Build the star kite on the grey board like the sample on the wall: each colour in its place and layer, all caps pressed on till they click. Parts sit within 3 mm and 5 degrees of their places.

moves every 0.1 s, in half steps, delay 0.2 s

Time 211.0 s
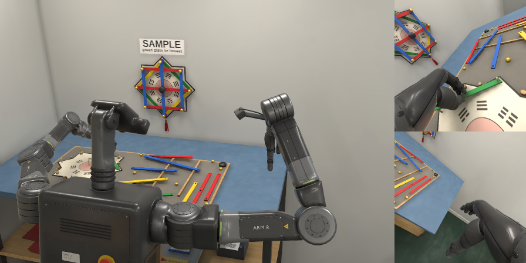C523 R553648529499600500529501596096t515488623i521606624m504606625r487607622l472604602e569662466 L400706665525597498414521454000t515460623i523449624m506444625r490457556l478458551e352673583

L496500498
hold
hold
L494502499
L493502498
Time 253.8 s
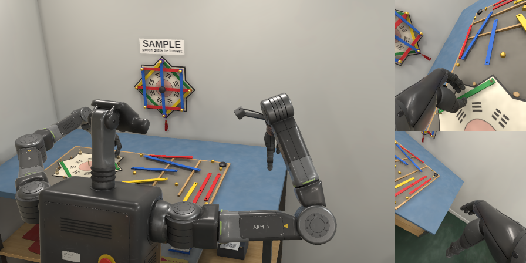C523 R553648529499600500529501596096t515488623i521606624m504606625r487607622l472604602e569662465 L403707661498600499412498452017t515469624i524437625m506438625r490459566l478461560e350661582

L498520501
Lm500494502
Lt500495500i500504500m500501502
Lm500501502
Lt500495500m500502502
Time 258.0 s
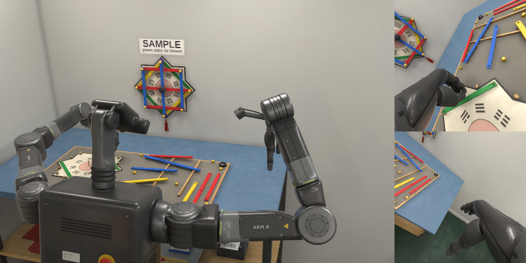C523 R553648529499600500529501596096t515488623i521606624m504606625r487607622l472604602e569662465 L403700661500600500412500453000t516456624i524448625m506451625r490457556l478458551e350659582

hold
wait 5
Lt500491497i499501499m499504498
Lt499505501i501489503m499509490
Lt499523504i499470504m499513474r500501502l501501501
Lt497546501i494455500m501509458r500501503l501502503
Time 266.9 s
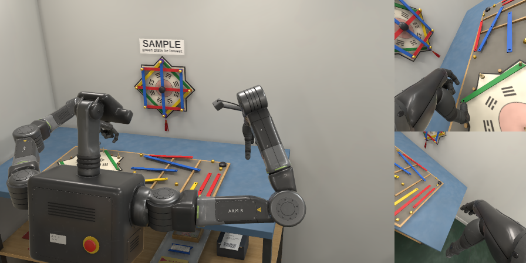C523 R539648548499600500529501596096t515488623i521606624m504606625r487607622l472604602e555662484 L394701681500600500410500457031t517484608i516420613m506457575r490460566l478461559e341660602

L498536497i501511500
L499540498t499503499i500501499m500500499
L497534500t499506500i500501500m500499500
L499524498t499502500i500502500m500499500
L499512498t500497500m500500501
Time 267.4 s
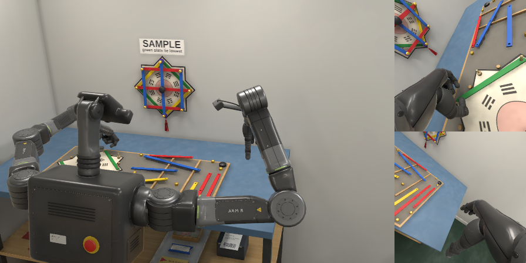C523 R539648548499600500529501596096t515488623i521606624m504606625r487607622l472604602e555662484 L394709681500600500410500457017t517476606i517431607m506457574r490460566l478461559e340664602

Lt501496500
Lt501497500
Li500503499m500500499
Li500501500
Li500502500
Lt500499500i500499500
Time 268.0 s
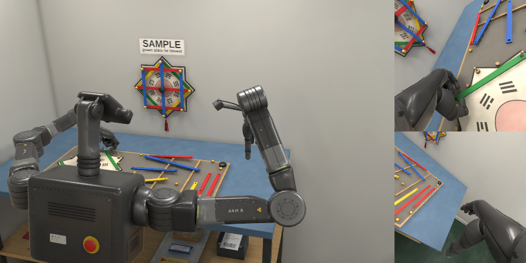C523 R539648548499600500529501596096t515488623i521606624m504606625r487607622l472604602e555662484 L394712681500600500410500457013t517473606i517435608m506457574r490460566l478461559e340666602

L498504497m500500501
L496514498
L496518498
L497514500
L499508498
hold
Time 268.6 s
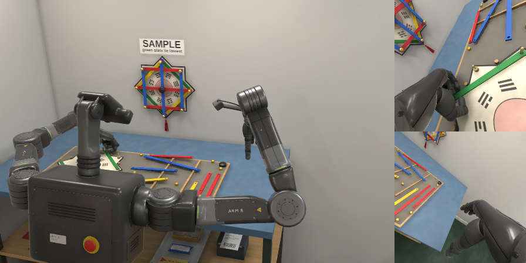C523 R539648548499600500529501596096t515488623i521606624m504606625r487607622l472604602e555662484 L394715681500600500410500457012t517472606i517434608m506457575r490460566l478461559e340667602

hold
Lt500497500i500503500
Lt500495500i500505500
hold
Li500505500
Li500505500
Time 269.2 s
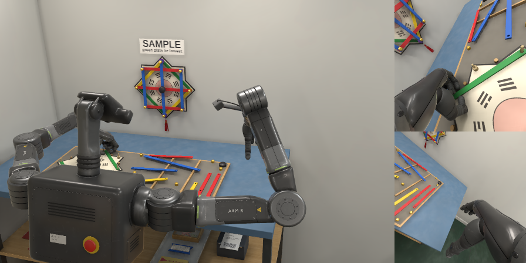C523 R539648548499600500529501596096t515488623i521606624m504606625r487607622l472604602e555662484 L394715680500600500410500457006t517468606i518437608m506457574r490460566l478461559e340668602

Lt500499500i500505500
Lt500498500i500505500
Lt501500500i500501499m500500499
Lt501498498i501503497m500500497r500500498l501499498
Lr500500497
L499498498t500496498i501505498m500500497l501499497
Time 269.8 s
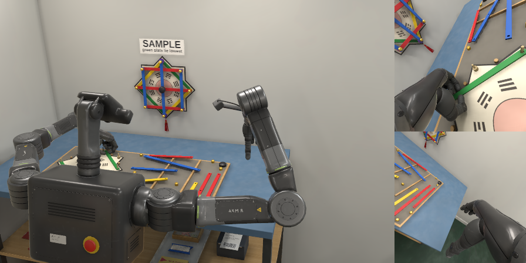C523 R540648548499600500529501596096t515488623i521606624m504606625r487607622l472604602e555662484 L394715681500600500410500457003t517467606i518441608m506457574r490460566l478461559e340668602

Lt500497499m500500497r500500497
Lm500500497r500500497l500500498
Lm500500497l500500498
Lm500500497r500500497l500500498
hold
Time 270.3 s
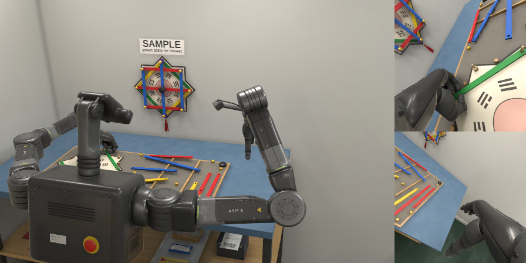C523 R539648548499600500529501596096t515488623i521606624m504606625r487607622l472604602e555662484 L394715681500600500410500457002t518467606i519442608m506456569r490460561l479460555e340668602

Lm500500497r500499498l500499498
hold
L499496498
L499494498503500500500m500499499r500499499
L499490498506500501500
L499488498507500502500
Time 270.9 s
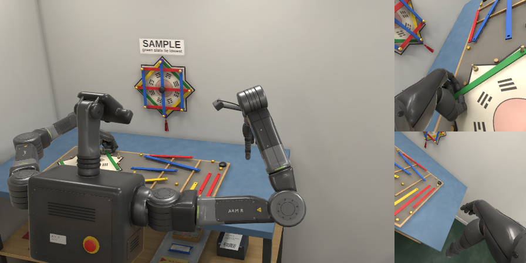C523 R540648548499600500529501596096t515488623i521606624m504606625r487607622l472604602e555662484 L394715681500600500410500457002t518467606i518442608m506456565r490459558l478459553e340667602

L500488497
L500490497504500502500e496488498
L499490498507500502500
L498486497508500504500
L498484497508500504500
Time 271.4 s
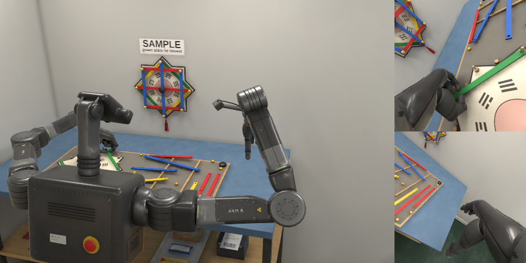C523 R539648548499600500529501596096t515488623i521606624m504606625r487607622l472604602e555662484 L394713681498600505410500457003t518467606i518442608m506456564r490458558l478459552e338666601

L499484496507500502500
L500486497507500502500
L500486497508500504500
L498488497507498502500
L494492495
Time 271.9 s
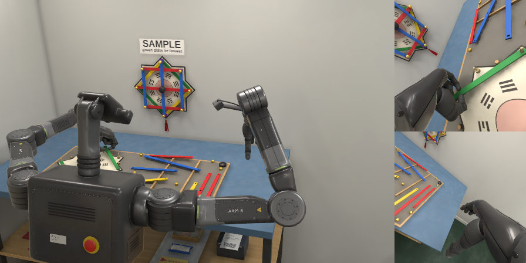C523 R539648548499600500529501596096t515488623i521606624m504606625r487607622l472604602e555662484 L394710681495599511410500457003t518467606i518442608m506456564r490458558l478459552e335663600

L492496496500496500500
L492498496500494500500
L492498496500494500500
L491498494500494500500
hold
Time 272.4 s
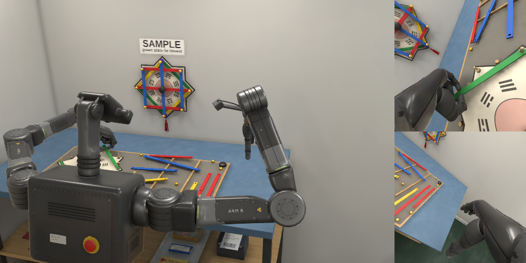C523 R540648548499600500529501596096t515488623i521606624m504606625r487607622l472604602e555662484 L393709680493599513411500454003t518467606i518442608m506456564r490458558l478459552e332662599

L496498498
hold
hold
L497498500499500498500
L497500500496500498500
L497500500496500498500
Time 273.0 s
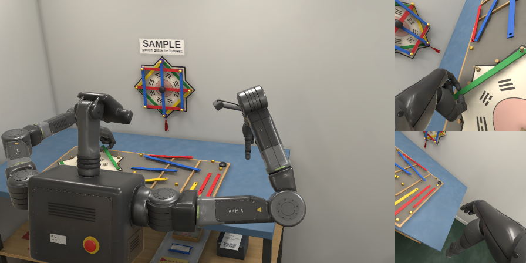C523 R540648548499600500529501596096t515488623i521606624m504606625r487607622l472604602e555662484 L392709680493599513412500452003t518467606i518442608m506456564r490458558l478459552e332662599

L497500500
L497500500499500498500
L497500500
L497500500499500498500
L497500500
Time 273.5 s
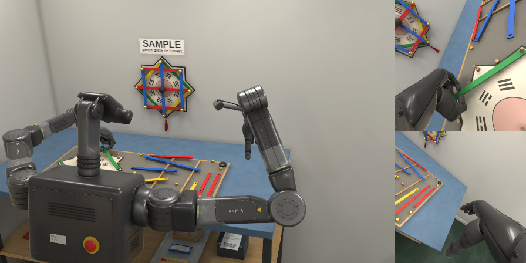C523 R540648548499600500529501596096t515488623i521606624m504606625r487607622l472604602e555662484 L392710680495599510412500453003t518467606i518442608m506456564r490458558l478459552e332663599

hold
L497500500
L497502500497500500500
hold
hold
hold
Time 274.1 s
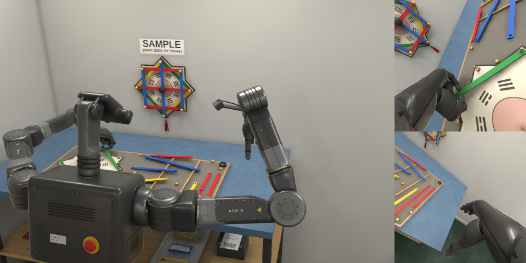C523 R540648548499600500529501596096t515488623i521606624m504606625r487607622l472604602e555662484 L392710680495599509412500453003t518467606i518442608m506456564r490458558l478459552e333663599

hold
L500502500
hold
hold
L497502500
hold
hold
hold
L496502498500498500500t499497499r500499499
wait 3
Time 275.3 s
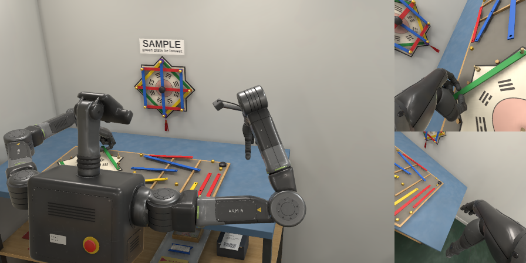C523 R540648548499600500529501596096t515488623i521606624m504606625r487607622l472604602e555662484 L392710680495600509412500452003t518467606i518442608m506456564r490458557l478459552e333663599

hold
L497504500
hold
hold
L497502500
hold
L497500500503500500500
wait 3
L494500499
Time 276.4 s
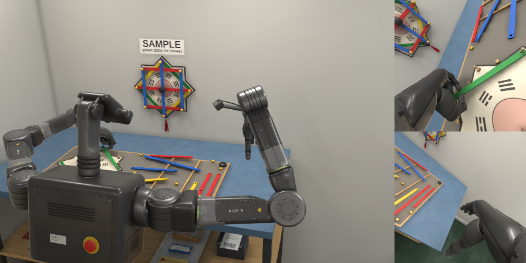C523 R540648548499600500529501596096t515488623i521606624m504606625r487607622l472604602e555662484 L392710680495599510412500452003t518467606i519442608m506456564r490458557l478459552e333663599

L494500499500498500500
hold
L494500499
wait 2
L497500500
L498500501
L498500501500502500500
hold
L498500501
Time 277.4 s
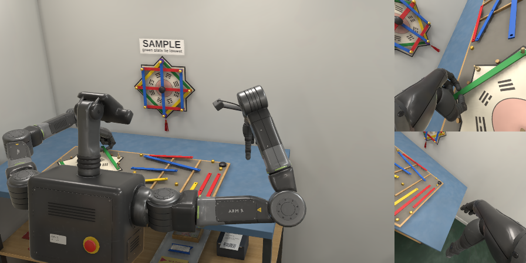C523 R540648548499600500529501596096t515488623i521606624m504606625r487607622l472604602e555662484 L392710680495599510413500451003t518467606i519442608m506456564r490458557l478459552e332663599

hold
L498500501500502500500
hold
L501500502
hold
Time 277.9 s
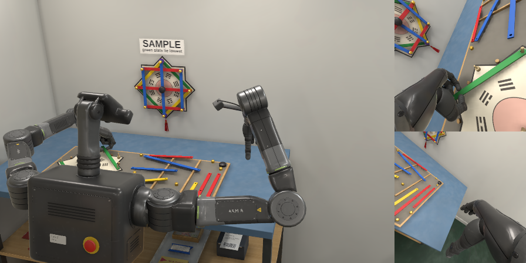C523 R540648548499600500529501596096t515488623i521606624m504606625r487607622l472604602e555662484 L392710680495599510412500453003t518467607i519442608m506456564r490458557l478459552e333663599

hold
hold
L497502500
Lt498496498
hold
L497502500499498498500
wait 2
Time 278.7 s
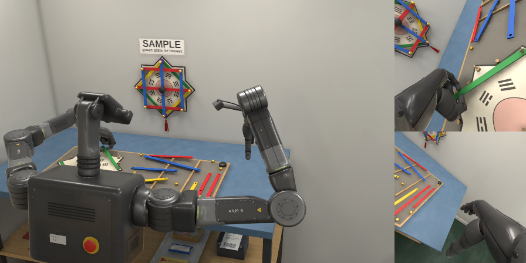C523 R540648548499600500529501596096t515488623i521606624m504606625r487607622l472604602e555662484 L392710680495599510412500453003t518467607i519442608m506456564r490458557l478459552e333663599

L497502500
L497504500
hold
L497504500497500500500
L497506500
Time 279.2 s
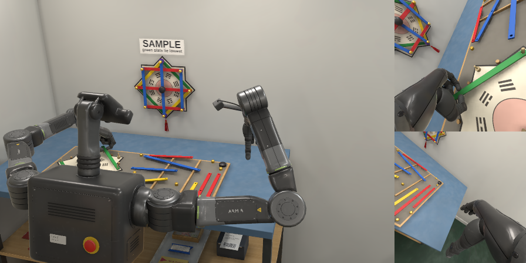C523 R540648548499600500529501596096t515488623i521606624m504606625r487607622l472604602e555662484 L392710680495599510412501452003t518467606i519442608m506456564r490458557l478459552e333664599

hold
hold
L497504500
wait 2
L497502500t500495497i501505498
L499500498498500501500t500494497i501506498l500499499
L499498498500500503500m500500499r500499499
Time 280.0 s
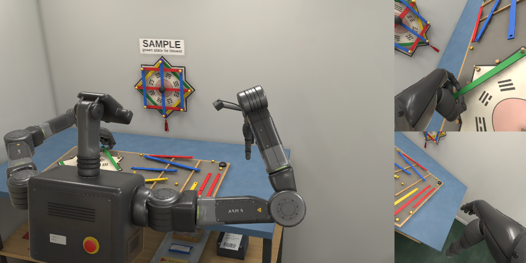C523 R540648548499600500529501596096t515488623i521606624m504606625r487607622l472604602e555662484 L392710680496600508412500452002t517466606i519442607m506456564r490458557l478459552e333664599

L499496498500500503500
L499496498498500501500
L499496498496500498500
hold
L497496500498500497500
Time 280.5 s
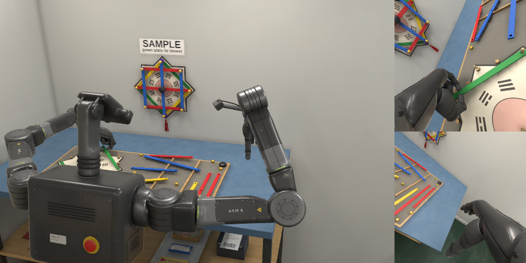C523 R540648548499600500529501596096t515488623i521606624m504606625r487607622l472604602e555662484 L392710680494600508412498452002t517466606i519442608m506456563r490457556l478458551e334663600

L497496500496500498500
L497498500496500498500
L497498500496500498500
L497498500496500498500
hold
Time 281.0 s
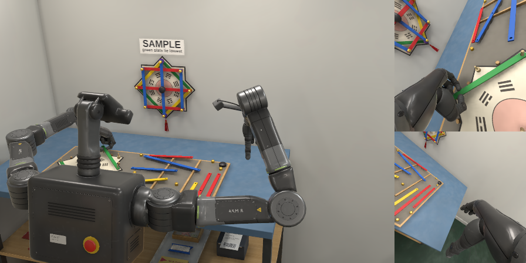C523 R540648548499600500529500596096t515488623i521606624m504606625r487607622l472604602e555662484 L392710680496600504412498452002t517466606i519442608m506456563r490457556l478458551e335663600

L497498500499500498500t500492496i501507497
hold
hold
hold
Lt500494496i501505498
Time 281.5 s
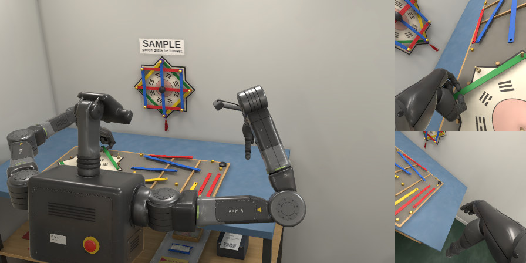C523 R540648548499600500529501596096t515488623i521606624m504606625r487607622l472604602e555662484 L392710680497600502412499452002t517466606i519443608m506456563r490457556l478458551e336664600

L497500500
L497500500499500498500t500494497
Lt500495497i500504499
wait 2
L497498500
L497500500
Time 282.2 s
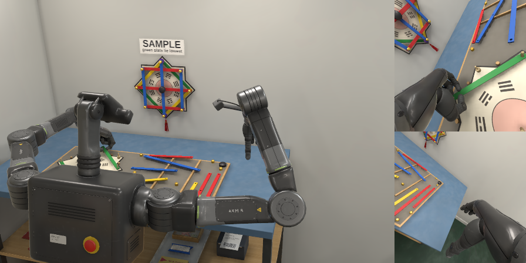C523 R540648548499600500529501596096t515488623i521606624m504606625r487607622l472604602e555662484 L392710680498600502412499452002t517466607i518443608m506456563r490457556l478458551e336664601

L497500500499500498500m500500501r500501500
hold
hold
L497500500
L497500500497500500500
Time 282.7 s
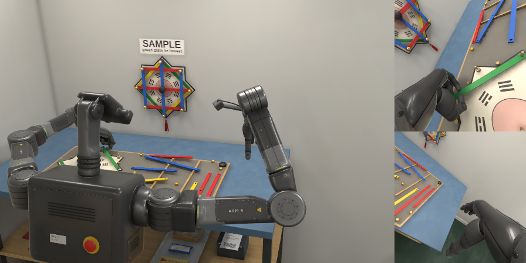C523 R540648548499600500529501596096t515488623i521606624m504606625r487607622l472604602e555662484 L392710680498600501412499452002t517466607i518443608m506456564r490458556l478458551e336664601

L497500500
L499500498
hold
L497502500499500498500
hold
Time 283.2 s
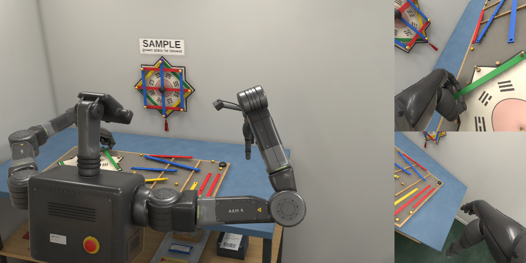C523 R540648548499600500529501596096t515488623i521606624m504606625r487607622l472604602e555662484 L392711680498600500412499452002t517466607i518443608m506456564r490458556l478458551e337665601

hold
L499500498499500498500
hold
L499502498
hold
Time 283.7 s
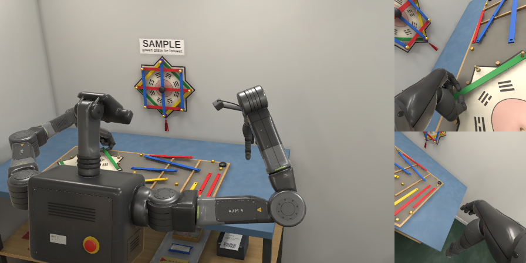C523 R540648548499600500529501596096t515488623i521606624m504606625r487607622l472604602e555662484 L392711680499600499412499452002t517466607i518443608m506456564r490458556l478458551e337665601

hold
hold
L497500500497500500500t500494496r499500501l501501501
L497504500496500498500t500493496i501506498r499500500l501500500
L497508500495500496500i501506497m500500499
L497506500495500496500r500499499
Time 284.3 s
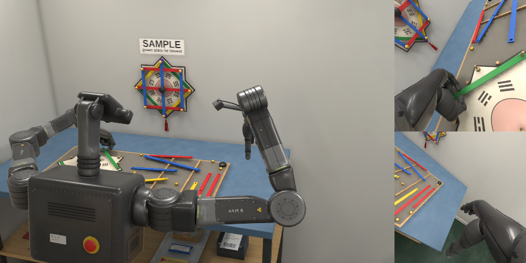C523 R539648548499600500529501596096t515488623i521606624m504606625r487607622l472604602e555662484 L392712680500600498412499452002t517466607i518443608m506456564r490458557l478458552e337665601

L497506500496500498500m500499499l500500499
L499506498496500498500t501493496
L499508498496500498500
L499506498496502498500t501495497i501504498
L499504498t500498499i500502499
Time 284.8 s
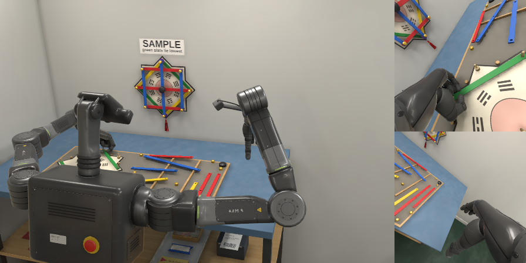C523 R540648548499600500529501596096t515488623i521606624m504606625r487607622l472604602e555662484 L392714680502600494412499452002t517466607i518443608m506455563r490457556l478458551e340667602

L499500498499500498500t500501500i500499500
Lt500502500i500499500
Lt500502500i500498500
Lt500503501i500497500
Lt500506501i499493500m500501502r500501501l500500501
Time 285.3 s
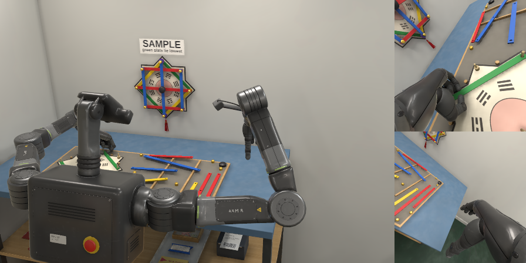C523 R540648548499600500529501596096t515488623i521606624m504606625r487607622l472604602e555662484 L392715680503600492412499452004t517467606i518442608m506455563r490457556l478458551e341668602

Lt500504500m500501505r500500503l500501503
Lt500502499m500500506r500501504
Lm500500506r500501503l501502505
Lt500499500m500500506r500503504l500500503
Li500500499m500501505r500502504l500499503
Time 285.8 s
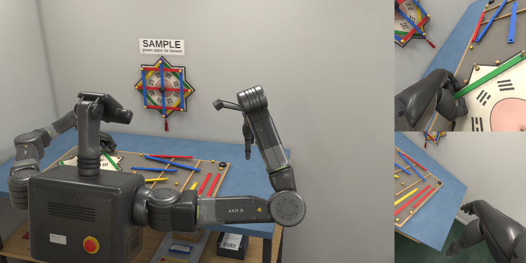C523 R539648548499600500529501596096t515488623i521606624m504606625r487607622l472604602e555662484 L392715680503600492412499452012t517473607i517435608m506456567r490458559l478459553e341668602

Ll500500502
L498488497501500502500r500500502e500488500
L498474497504500502500r500500502e494480499
L498456497507500502500r500500502l501500501
L498446497508500501500l501500501
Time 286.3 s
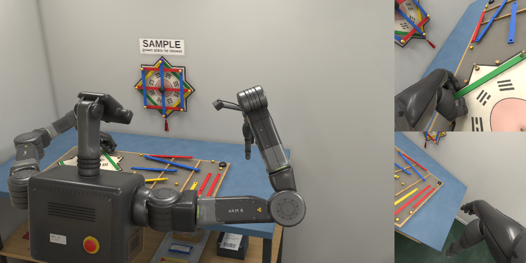C523 R539648548499600500529501596096t515488623i521606624m504606625r487607622l472604602e555662484 L392714680502600492412498452011t517472607i517435607m506456574r490460564l478460558e340665602

L500442497508500501500
L500446497507500502500l500501501
L500460497
L499474498503500500500
L499486498503500500500
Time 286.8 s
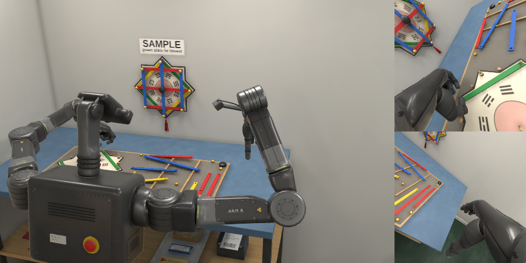C523 R539648548499600500529501596096t515488623i521606624m504606625r487607622l472604602e555662484 L392702680501600498412500452011t517472607i517435607m506456574r490460566l479460559e338661601

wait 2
L499498498
hold
Lt500501501i500499502m500500501
Lt501507509i499491511m499499510
Lt502519516i501477517m498486535
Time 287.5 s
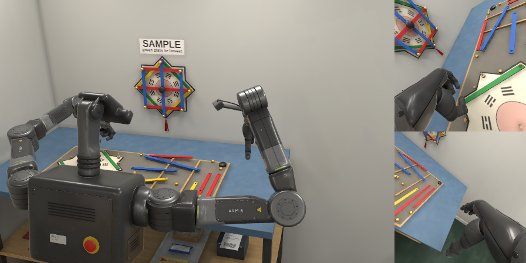C523 R539648548499600500529501596096t515488623i521606624m504606625r487607622l472604602e555662484 L392699680500600500412500452011t517472607i517435608m506457574r490460566l478461559e337659601

Lt500532515i504466513m499463547
Lt499529508i505471505m500443538
Lt498522501i506484500m502456517
Lt498510499m502474502
Lt498505499i502499500m501488499
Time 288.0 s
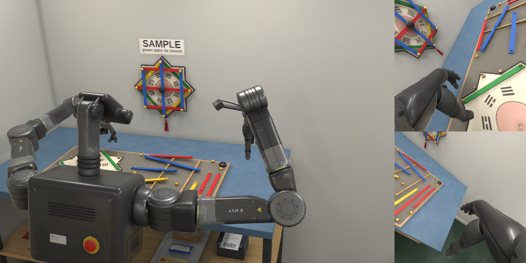C523 R539648548499600500529501596096t515488623i521606624m504606625r487607622l472604602e555662484 L392699680500600500412500452092t517508624i522395624m505405626r490460566l478461559e337659601

hold
L502498493500498500500t499494501i500505501m500508500
L510498483500492500500t500488501i500511501m500512500
L519498469500486500500t500488501i500512500m500512500
L530498453499478498500t500488500m500511500e465480483
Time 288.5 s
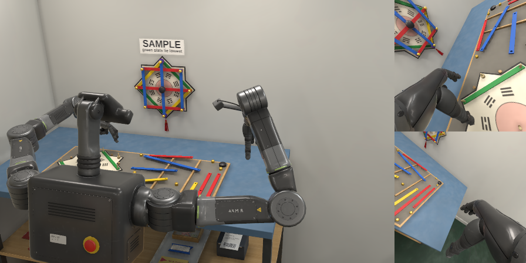C523 R540648548499600500529501596096t515488623i521606624m504606625r487607622l472604602e555662484 L393699679500600500413500450089t515506624i524401626m506403625r490460566l478461559e336659600

L542498439499470498500t500488500i500508499m500512500e463476480
L551496428499466498500t500487500i500511500m500512500
L553500424497464500500t500488500i500513500m500512500
L555496423496462498500t500489500i500512500m500512500
L556498421496460498500t500490500i500512500m500512500
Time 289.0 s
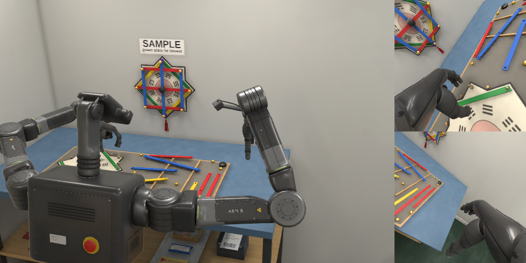C523 R539648548499600500529501596096t515488623i521606624m504606625r487607622l472604602e555662484 L402699665500600499426500433056t515489624i524416625m506419625r490460566l478461559e328655596

L556498421499460498500t500491500i500512500m500505500
L556498421499462498500t500492500i500505500m500505500e526466505
L555498423496462498500t500497500i500505500m500504500
L556498421496460498500i500500501m500501500
L555500423498460497500t500496499i500503500m500502499
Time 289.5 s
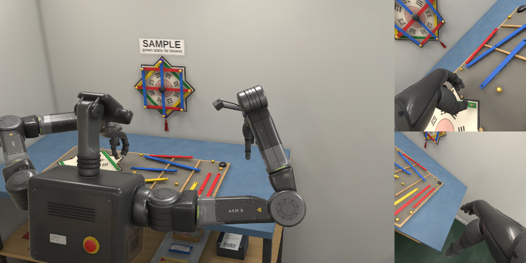C523 R540648548499600500529501596096t515488623i521606624m504606625r487607622l472604602e555662484 L418699644502600498455499410027t515474625i524432625m506433625r490460566l478461559e331646596

L555498423499462498500t500498500m500501500
L555498423499462498500t500497499i500503499m500502499e575472517
L553498424499462498500t500500501i500501500m500500501e583468516
L548498427499464498500e584472510
L539504439499470498500t500501500i500499500e575484507
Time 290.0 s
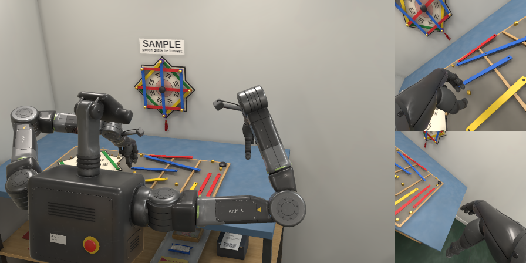C523 R540648548499600500529501596096t515488623i521606624m504606625r487607622l472604602e555662484 L432699625505600498488499401022t515472624i524435625m506435625r490460566l478461559e348640600

L532512452499476498500e565494507
L520520470497486500500e542504506
L509522486497492500500e524506505
L502518493
hold
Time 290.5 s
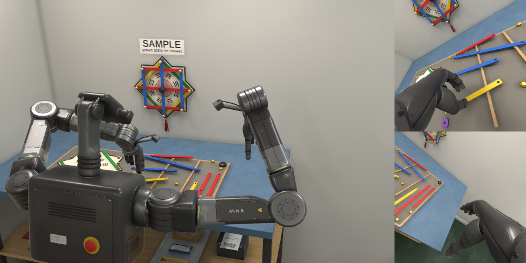C523 R540648548499600500529501596096t515488623i521606624m504606625r487607622l472604602e555662484 L440703614506600498506498400023t515472624i524434625m506434626r490460566l478461559e361638601

hold
L497498500
hold
hold
hold
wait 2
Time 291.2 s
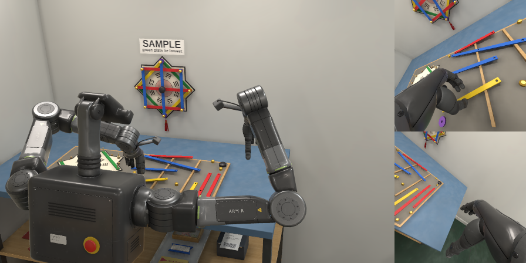C523 R540648548499600500529501596096t515488623i521606624m504606625r487607622l472604602e555662484 L440704614506600498506497400023t515472624i524434625m506434626r490460566l478461559e362639601

hold
L496506498
L495514496
L496520495
L498520497
L498518497
L497512500
L497504500502502499500
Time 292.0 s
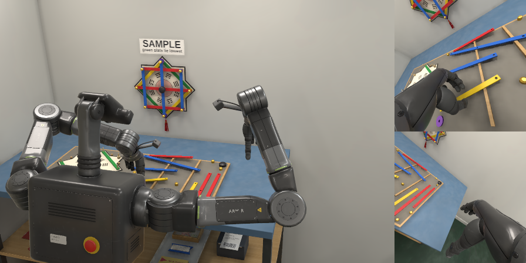C523 R540648548499600500529501596096t515488623i521606624m504606625r487607622l472604602e555662484 L440709614506600498506497400023t515472624i524434625m506434626r490460566l478461559e362641602

hold
L497498500500500500500
Lt500498500i500502500m500504499
L499498498t500496500i500504500m500506499
Li500504500
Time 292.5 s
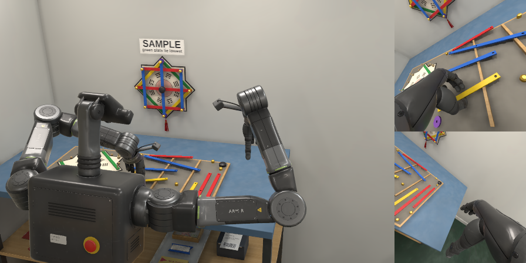C523 R540648548499600500529501596096t515488623i521606624m504606625r487607622l472604602e555662484 L440710614506600498506498400023t515472624i524434625m506434626r490460566l478461559e362642603

Lt500496500i500504500m500505500
Lt500497500i500504500m500504500
Lt500497500i500504500m500504500
Lt500496500i500505500m500500501
Lt500501500i500505500m500499500
